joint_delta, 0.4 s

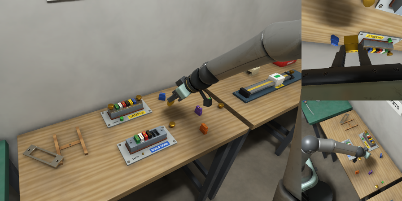R joints 41 24 25 114 41 19 -77, 595 -111 119, 57 19 -80, -34 94 -1, 28. Torso joints 495. Camera 83 303 632, 66 -40 -64, -49 -87 3

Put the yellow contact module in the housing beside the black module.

R563540584463420700293472
